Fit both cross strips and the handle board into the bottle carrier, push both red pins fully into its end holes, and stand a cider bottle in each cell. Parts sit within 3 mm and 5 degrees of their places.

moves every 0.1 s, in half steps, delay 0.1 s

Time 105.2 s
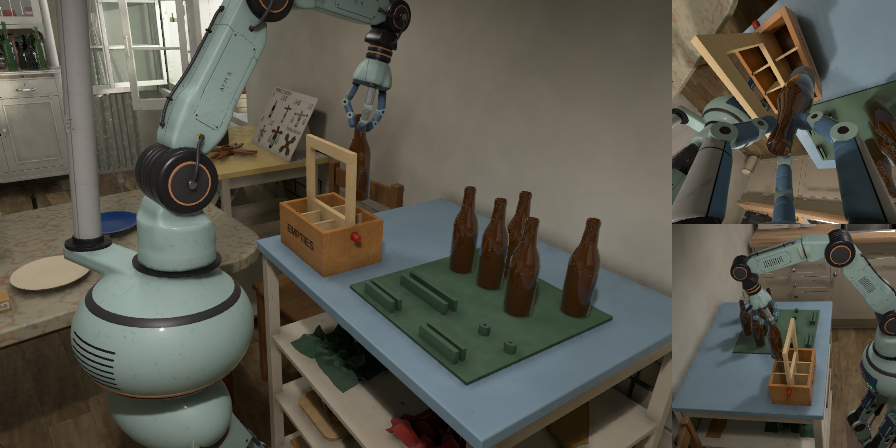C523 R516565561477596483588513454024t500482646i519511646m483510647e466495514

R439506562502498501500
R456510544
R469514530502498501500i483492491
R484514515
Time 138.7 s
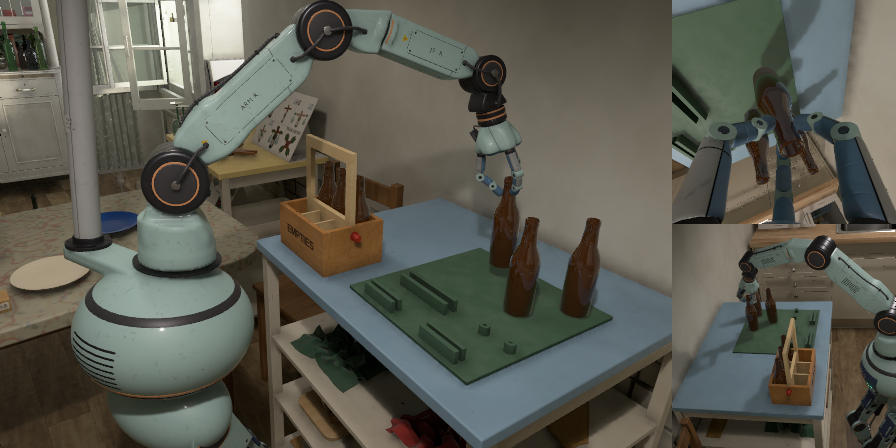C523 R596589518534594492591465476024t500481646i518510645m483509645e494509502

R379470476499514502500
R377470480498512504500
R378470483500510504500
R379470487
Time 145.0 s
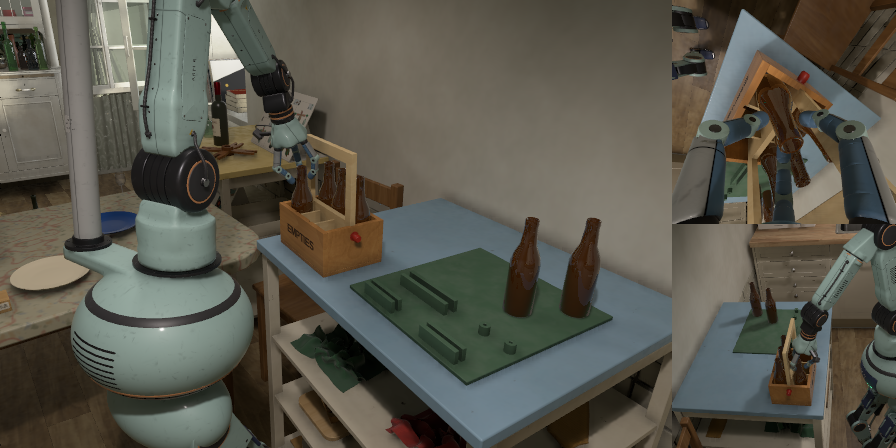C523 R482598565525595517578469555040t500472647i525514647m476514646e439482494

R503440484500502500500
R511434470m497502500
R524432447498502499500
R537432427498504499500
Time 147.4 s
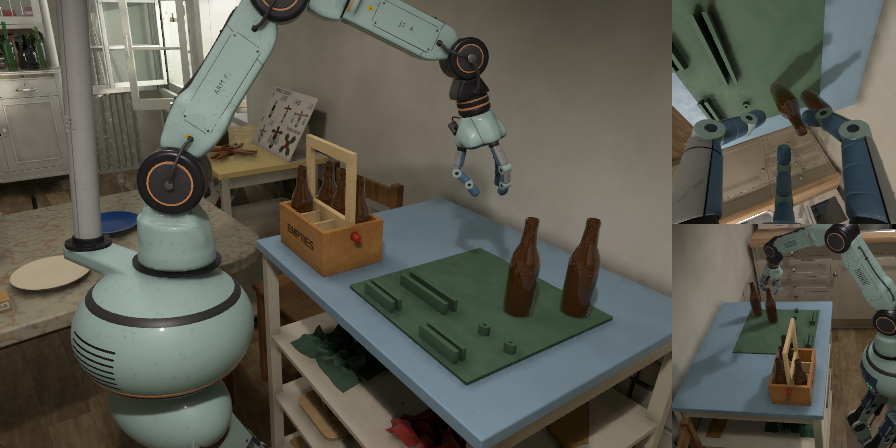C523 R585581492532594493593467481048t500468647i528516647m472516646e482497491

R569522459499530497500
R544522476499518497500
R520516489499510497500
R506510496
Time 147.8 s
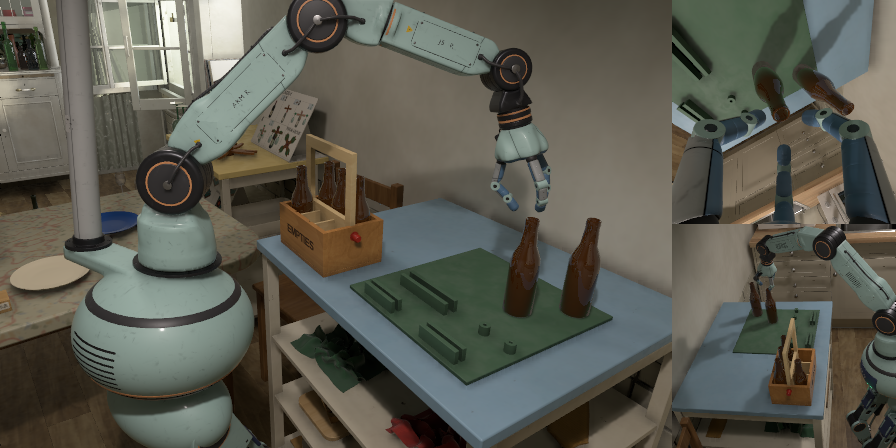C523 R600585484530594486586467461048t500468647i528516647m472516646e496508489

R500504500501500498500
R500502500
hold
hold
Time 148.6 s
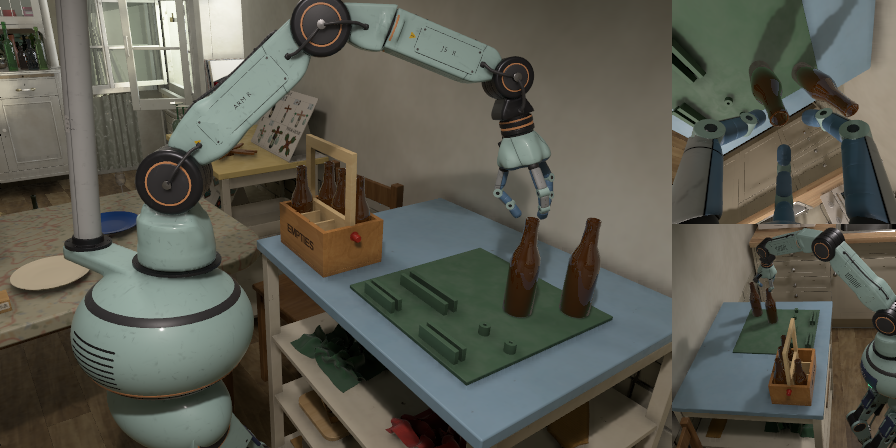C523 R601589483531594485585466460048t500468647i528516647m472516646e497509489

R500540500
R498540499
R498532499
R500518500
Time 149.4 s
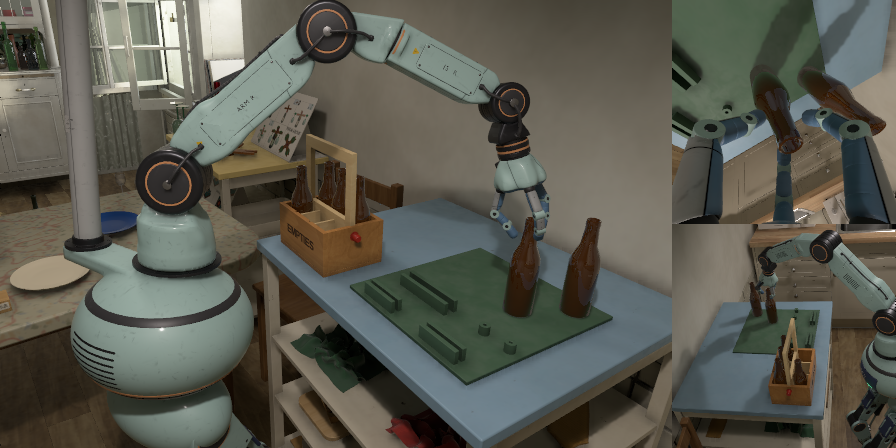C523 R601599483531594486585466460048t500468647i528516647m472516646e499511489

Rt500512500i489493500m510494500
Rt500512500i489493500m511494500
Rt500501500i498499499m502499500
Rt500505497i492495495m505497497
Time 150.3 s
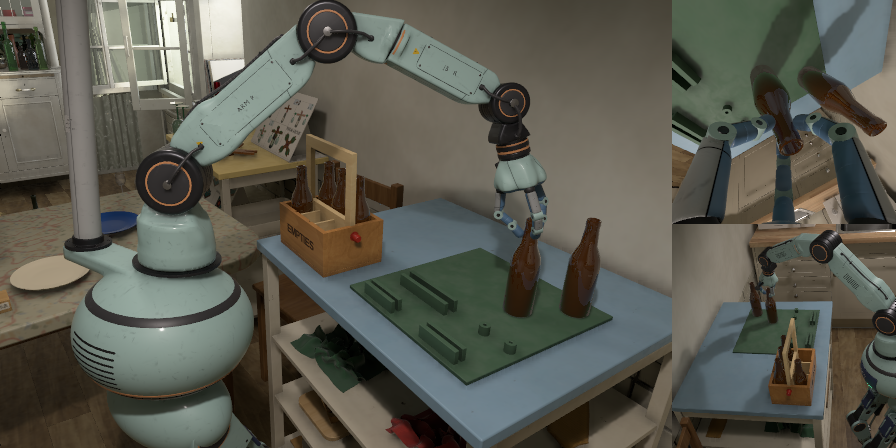C523 R601599483531594486585466460024t500480646i517510647m482509646e500512489

hold
hold
R500494500
R499488502
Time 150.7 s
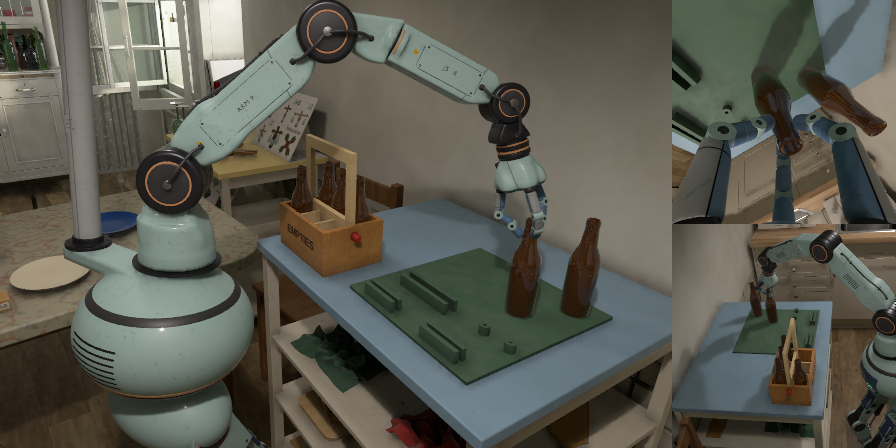C523 R601599483531594486585466460024t500480646i517510646m482509645e500512489

R496474505500502500500
R490460508500504500500
R476444515497508501500t500510496i487492494m511496496
R463432523497510503500t500511495i486491492m512495494
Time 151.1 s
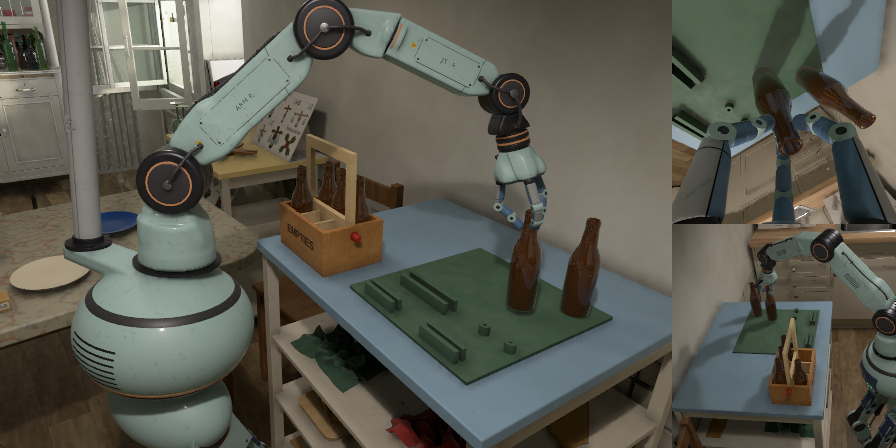C523 R600594484531594485585466459024t500480646i518510646m483509645e498509490

R448422533498514505500t500512494i484490491m514494493
R434420538498516505500
R420420541498516505500m513494494
R411426541498514505500
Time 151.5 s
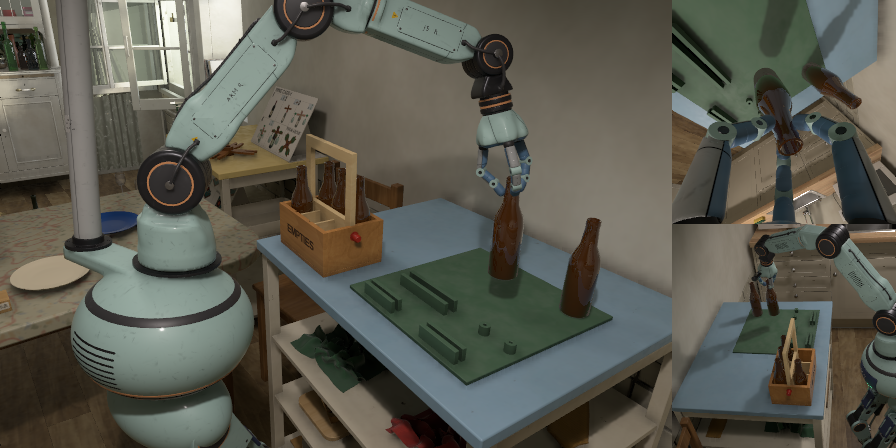C523 R588578490527594480581467451023t500480646i518510646m483510645e487501493

R405428541498510505500
R400432541499506506500
R396438536499500506500
R395442534499496506500
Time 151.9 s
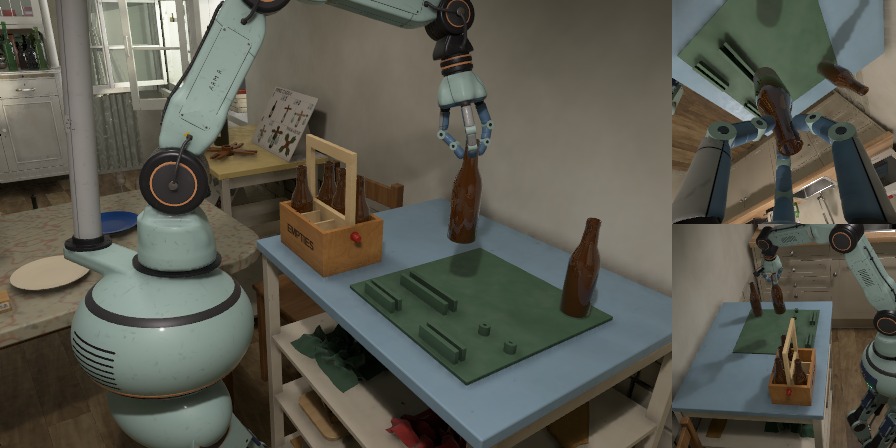C523 R568562499523595478578469446023t500480646i517510646m483510645e470491495

R392446535500492504500
R390452534502486505500
R388456535502478505500
R385462536502472505500
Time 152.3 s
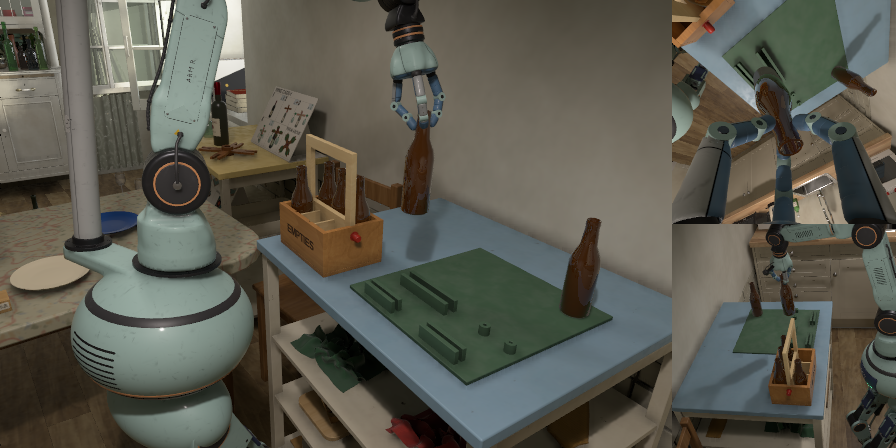C523 R544551507522595479582471451023t500480646i517510646m483510645e449483492

R386470539503468503500
R386480543505462504500
R394494551505456504500
R399506560505450504500
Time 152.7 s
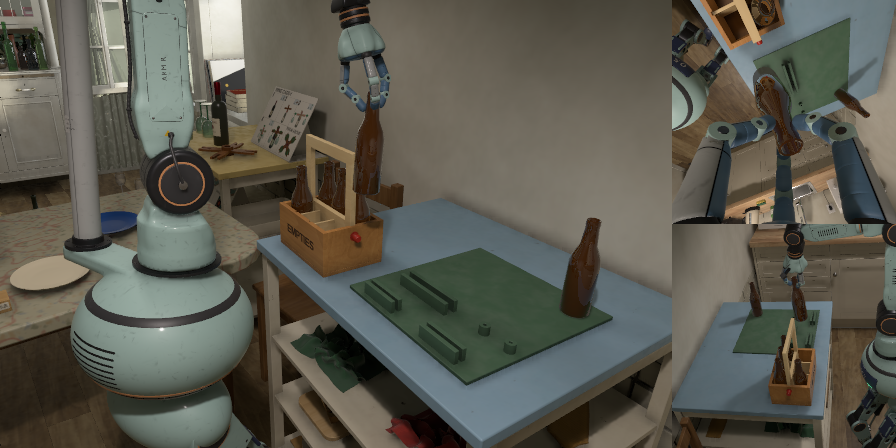C523 R519544515525596486592472472023t500480646i517510646m483510645e427481483

R412522570504446502500
R426536576504444502500
R442550579505440502500
R454560578505440502500
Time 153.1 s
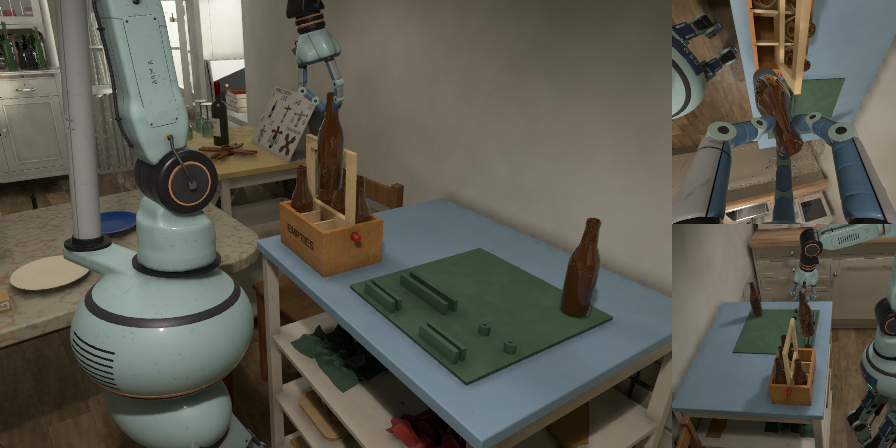C523 R500549530527596498596473509023t500480646i517510646m483510645e420481472

R466562570505446502500
R476558557505454502500i484492491
R486552540504464502500
R490542526502474501500
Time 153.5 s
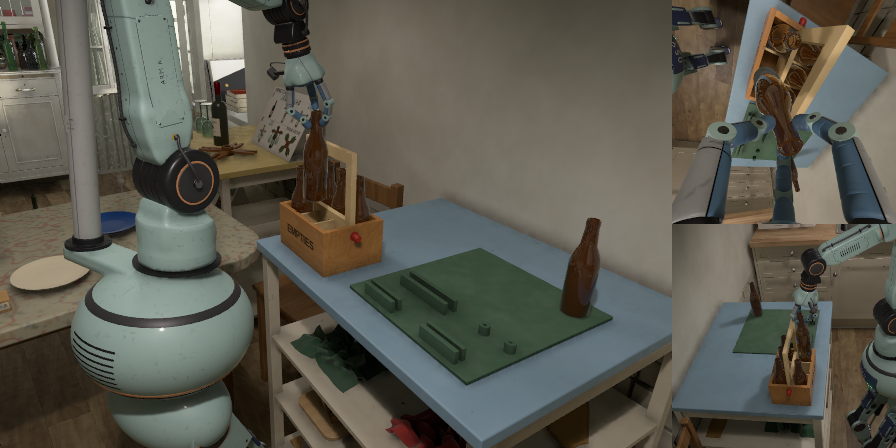C523 R492562545525596511585473545023t500480646i517510646m483510645e424481473

R496528514503486499500
R498516505503494499500
R497510501502498501500
R500508500
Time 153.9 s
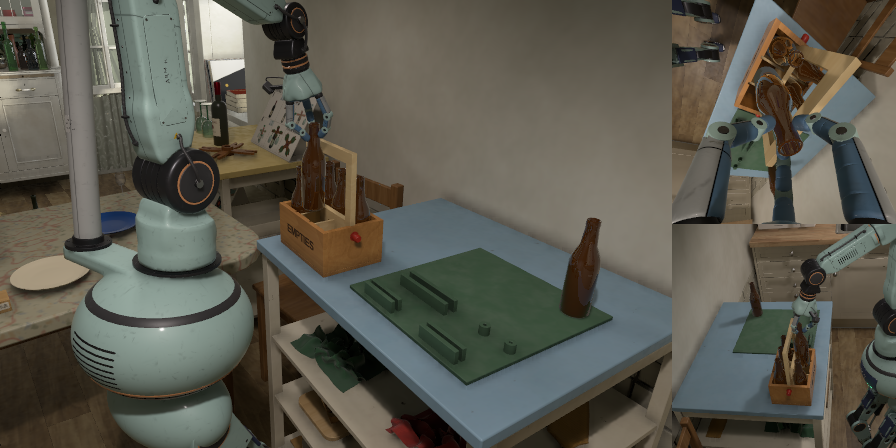C523 R491569549523596515579472555023t500480646i517510646m483509645e426481475

hold
R500500500
hold
hold
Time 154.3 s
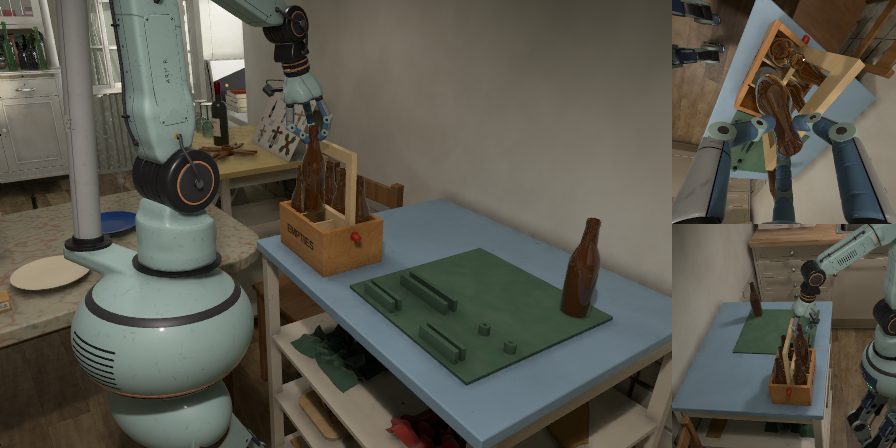C523 R491570549523596516579472555023t500480646i517510646m483510645e426481475

R500500500
hold
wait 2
R500500500
R502502501501500498500
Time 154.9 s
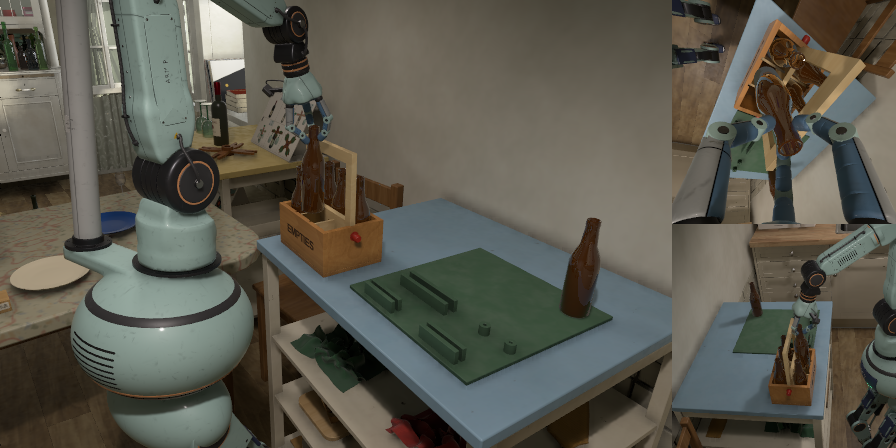C523 R491570549523596516579472555023t500480646i517510646m483510645e426481475

R504508502500500496500
R504514502
R501520503
R502526501501500498500
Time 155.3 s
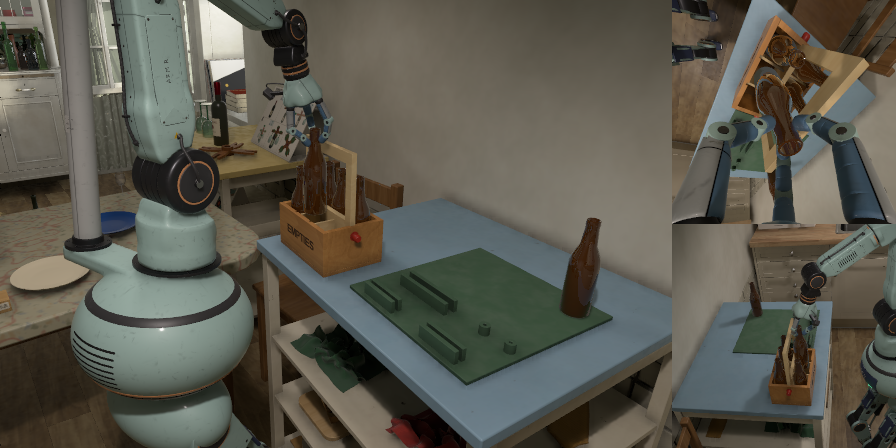C523 R491572550525596516578471555023t500480646i517510646m483510645e427481476

R500532500
R500538500
R500548500
R500554500i484490492m514495493
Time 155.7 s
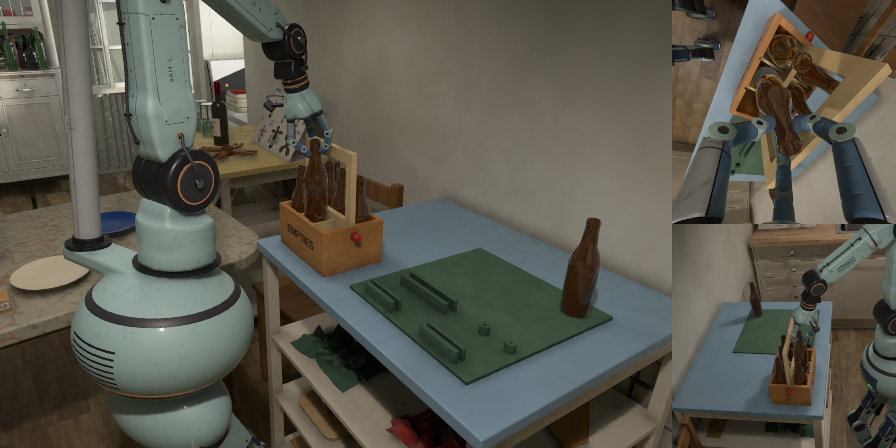C523 R492579550525595516578470555023t500480646i517510646m483510645e429480478

R500556500
R498554499
R499548497
R501540498
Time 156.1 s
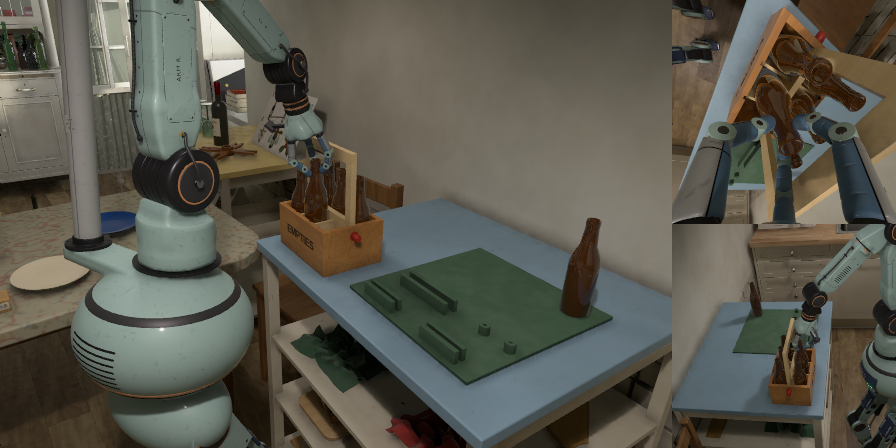C523 R492592550525595516578470555023t500481646i518510646m483510645e434481484

R500528500
R498516499
R498508499
R500506500t500508497i487493494m510495496
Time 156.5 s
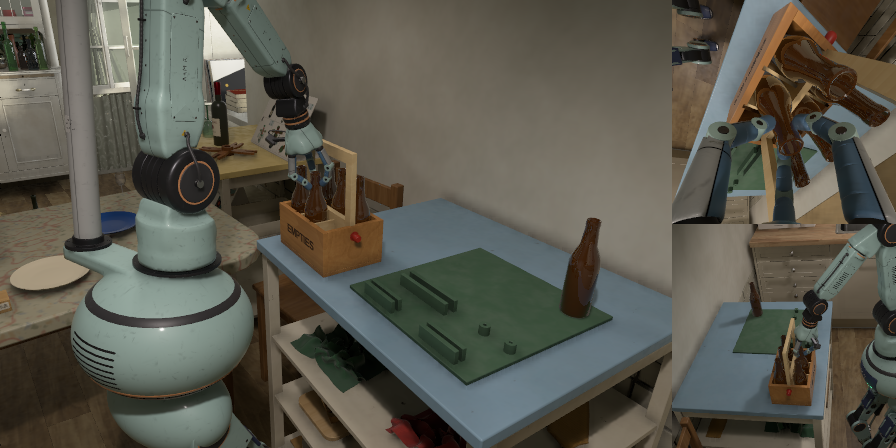C523 R492599550525595516578470555023t500481646i518510646m483510645e437481489

Rt500503499i495498498m503498499
Rt500499500i501500500m499500500
Rt500497500i503501500m498502500
Rt500495500i504502500m496503500
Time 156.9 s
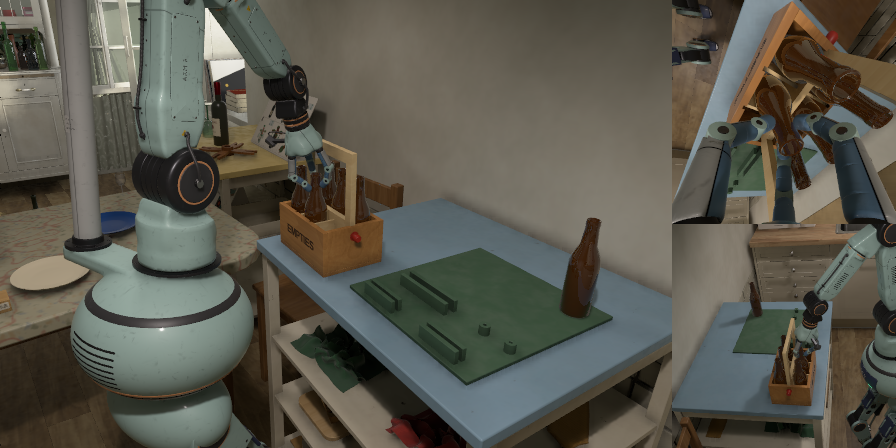C523 R492599550525595516578470555025t500480646i518511647m482510646e437481489

Rt500493500i506504500m494504500
Ri505503500
Ri503502500m497502501
Rt500499501m499500501
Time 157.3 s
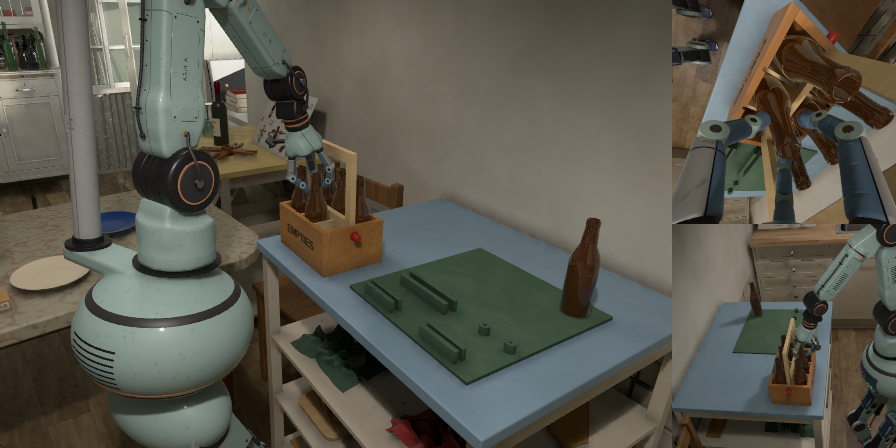C523 R492600550525595516578470555038t500473646i524514647m477514646e437481489

hold
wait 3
R502498496t500512500i490494500m510494500
R501496494t500513500
R500500496t500512500i489494500m511494500
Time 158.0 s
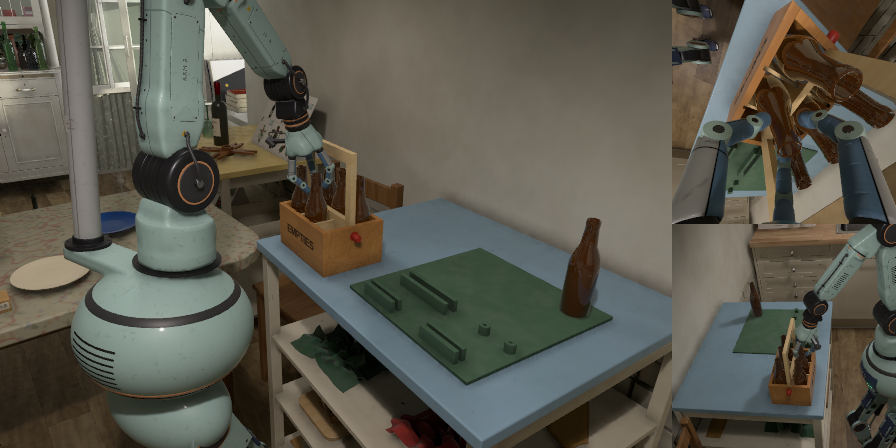C523 R492599550525595516578470555030t500478647i521512647m480512647e437481489

R501502498t500502499i499499499m502499499
R502504501t500504497i495497497m506496496
R502506501t500508495i490494494m510493493
R503506503497500501500t500510495i487493493m513492493
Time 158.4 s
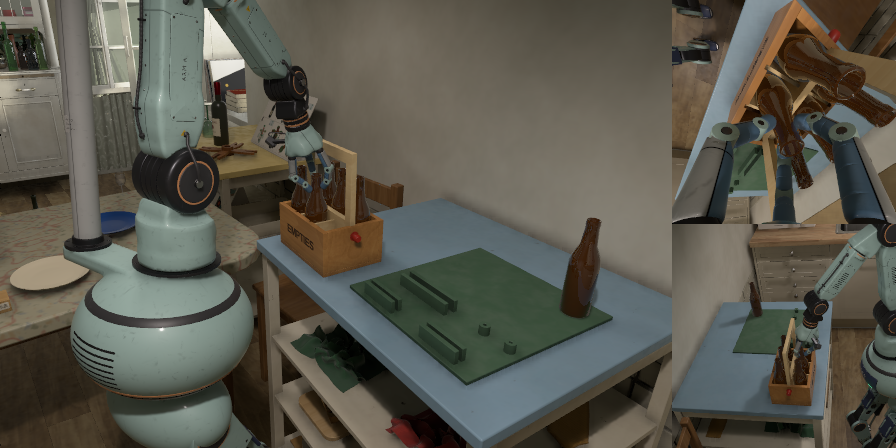C523 R492600549525595516578470555024t500481647i518510647m482511647e437481489

R504506506495500502500t500509496i488493494
R504504506497504503500m512493495
R501504503499510502500
R502506501502514501500
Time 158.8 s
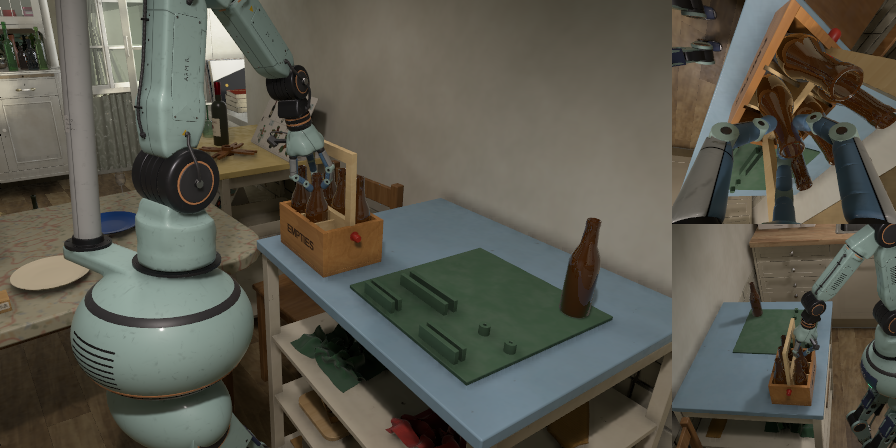C523 R492600550524596514580472554023t500482646i518510646m482511646e438482490

R502506501502518501500
R502506501500516500500
R499506502500512500500t500506498i491495497m509494496
R496506500501508498500t500502499i497499499m503498499
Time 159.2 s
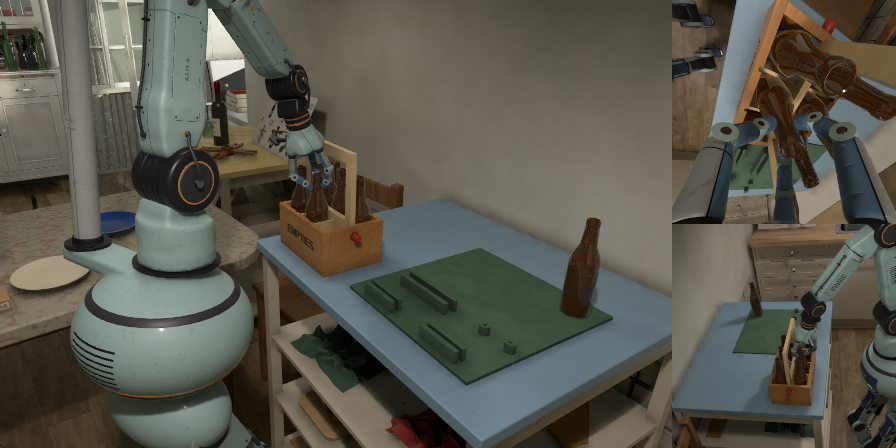C523 R492600550526596512585472544023t500482646i518510646m483511646e438482491

R494504499502502496500t500499500i500501500m499500500
R496502498t500497500i502502500m497501500
R500498500t500495500i504502500m495502500
Rt500490500i507504500m493503500
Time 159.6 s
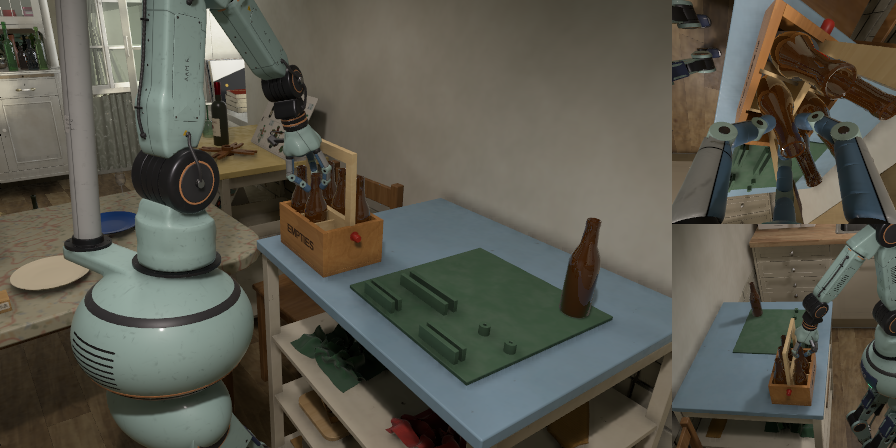C523 R491600550527595512586470542028t500480646i520511647m481512647e438481490

Rt500493500i505503500m495502500
Ri502502500
hold
R500498500
R498492499498492499500
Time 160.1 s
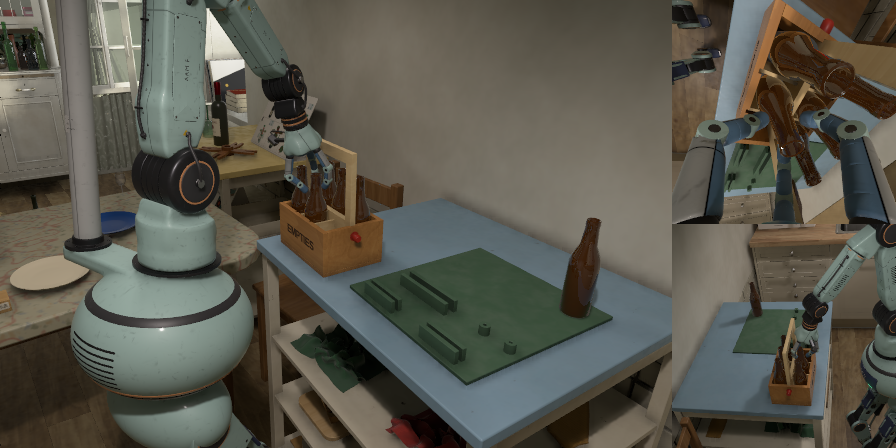C523 R492600550527595512586470542041t500472646i525515647m475515647e438481490

R496482498500484500500
R497468497500480500500
R496452494500482500500t500493500i505503500m495503500
R500438485499490502500t500490500i508504500m492504500
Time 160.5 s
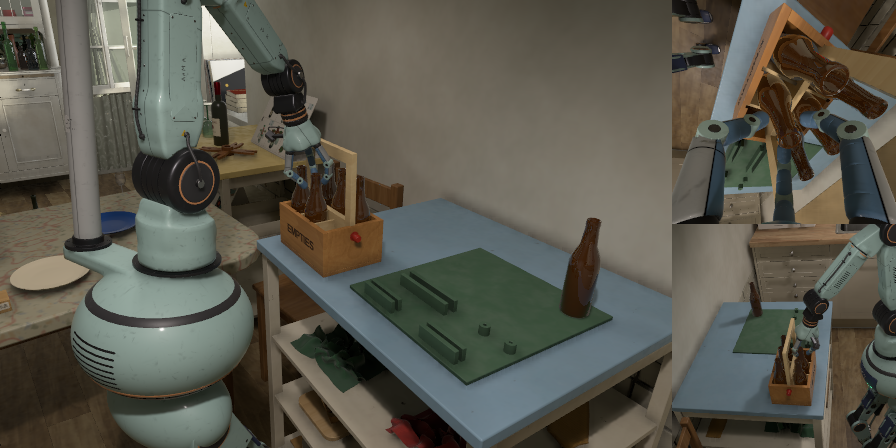C523 R491595550526595514581470551041t500472646i525515647m475515647e435481486

R508430473498500504500
R522428455497508507500
R541426439494512508500
R557434431493514510500
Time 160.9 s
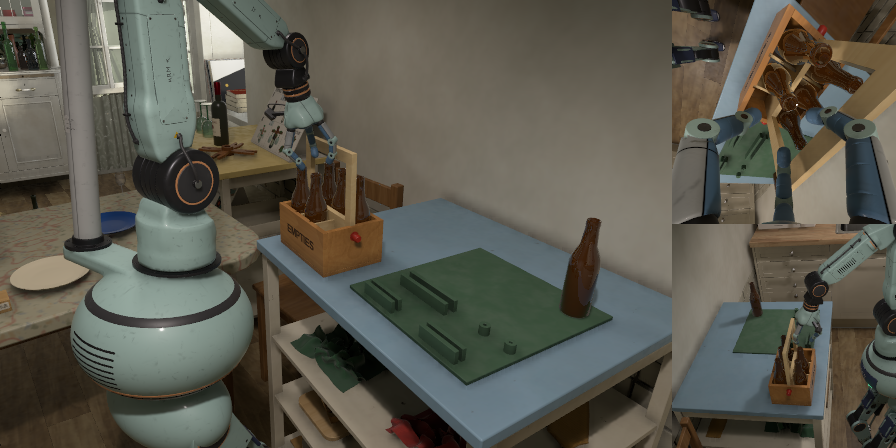C523 R493580543523596514581473552058t500462646i532519647m468518647e427481477

R573444430493516510500
R590462437497516507500
R602478445497516507500
R611490449498518505500
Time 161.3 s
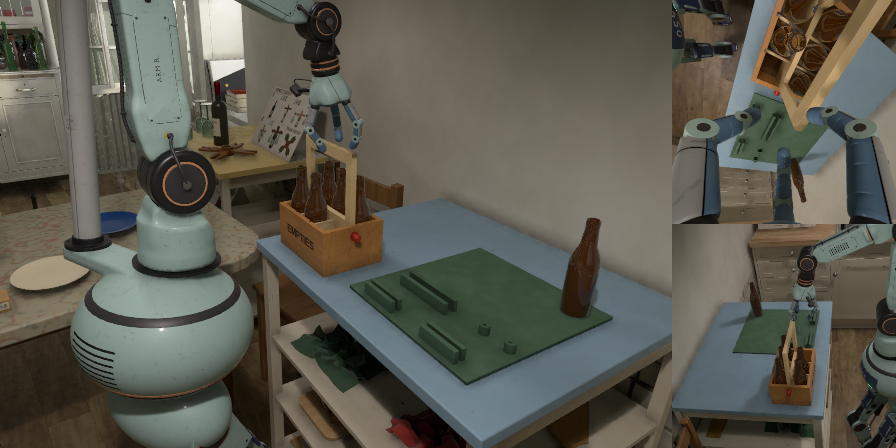C523 R508568528517598509588480544059t500462646i533519647m467519647e425481482

R615502453498520504500
R616510456501522503500
R616514456504522502500
R616518456507522499500
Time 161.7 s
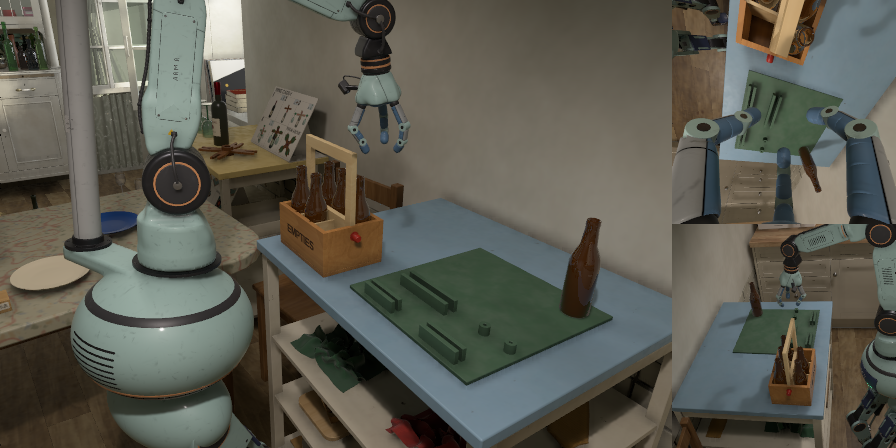C523 R532567518514599508594485531059t500462646i533519647m467519647e443482490

R616520456508522497500
R616522456511522496500
R615522455513524495500
R613520454515524491500
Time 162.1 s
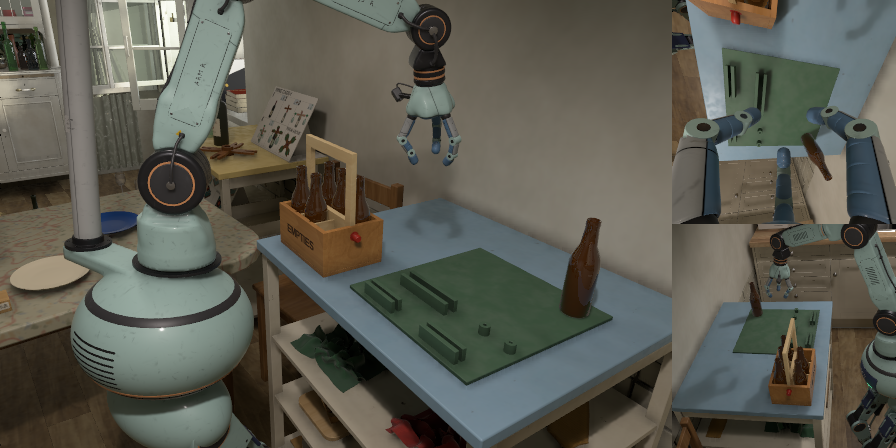C523 R557570509515598512597483515059t500462646i533519647m467519647e465488491

R615522455518524490500
R612522456520526489500
R615522455523526488500
R612522456524526485500
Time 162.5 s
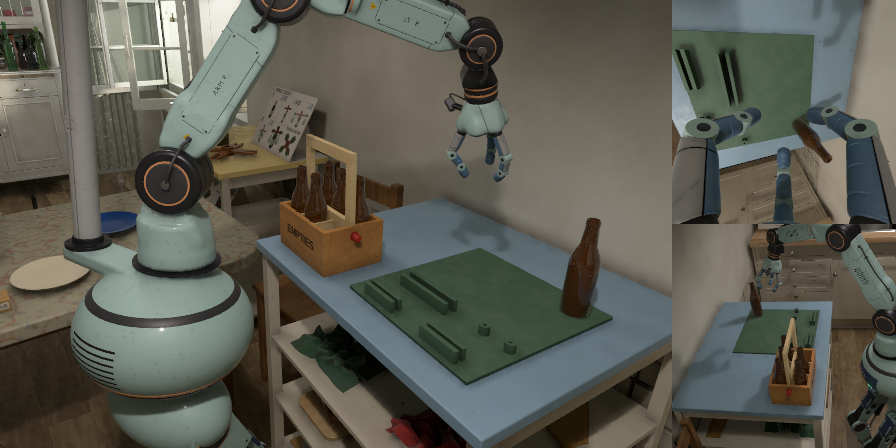C523 R582574499523595522597478494059t500462646i533519647m467519647e483497487

R615524455525526483500
R612524456526526481500
R611526458527526479500
R608530461528526477500
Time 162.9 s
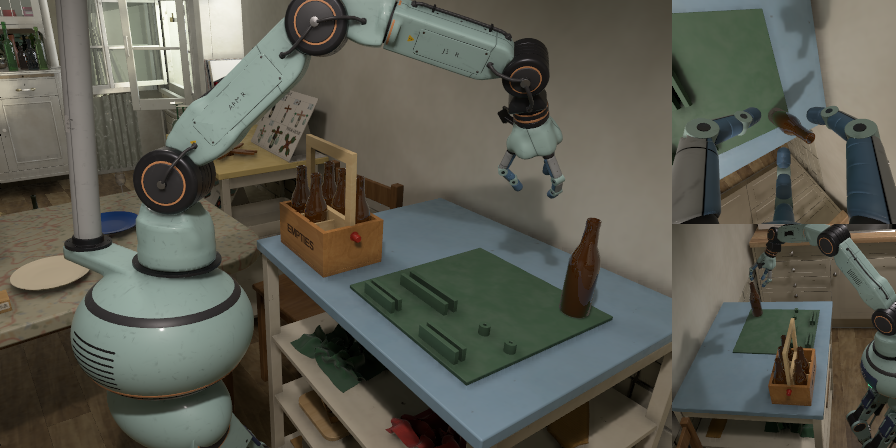C523 R607578491538586533592471472060t500462646i533519647m467519647e498509479

R598534467525524478500
R572534477519520482500
R543530487512514488500
R520520494
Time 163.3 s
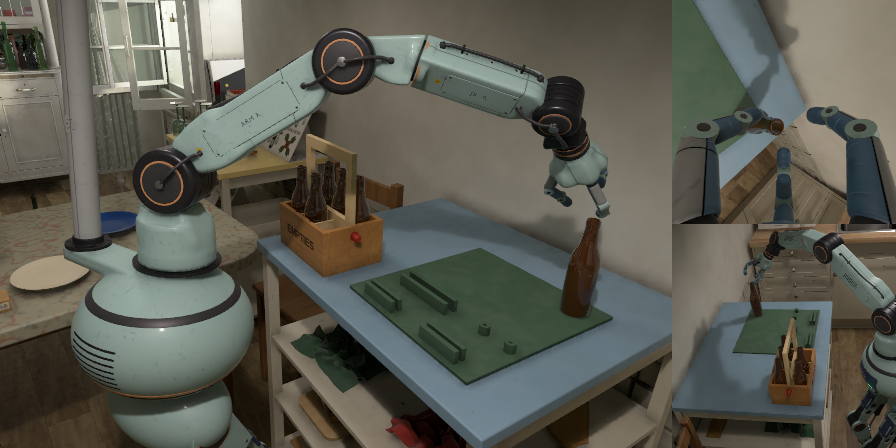C523 R628583484555574540581466453060t500462646i533519647m467519647e509523473

R505510498502502496500
R501506498
R500504500
hold
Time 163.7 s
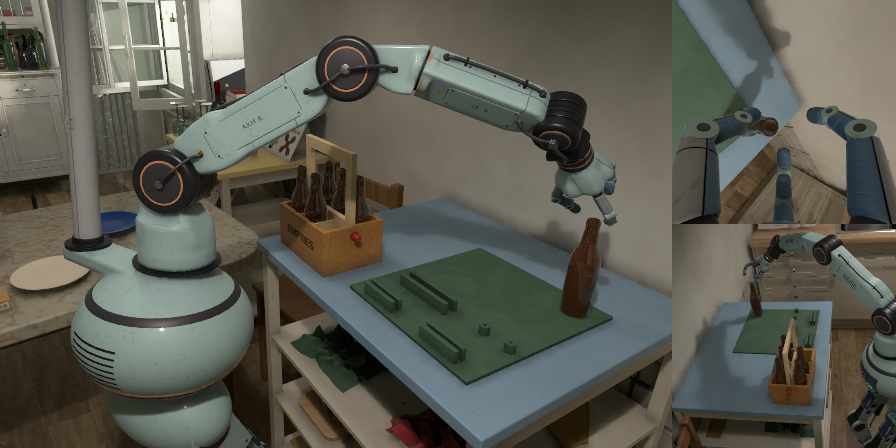C523 R630586483558571540579464449060t500462646i533519647m467519647e510525472

hold
R500506500
R500512500
R500522500
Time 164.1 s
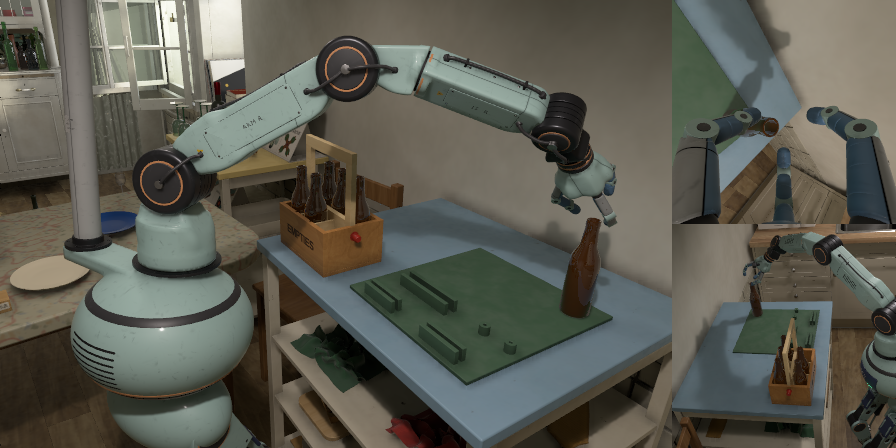C523 R630587483558571540579464449060t500462646i533519647m467519647e510525472

R497530501
R497536501
R498538499
R500536500
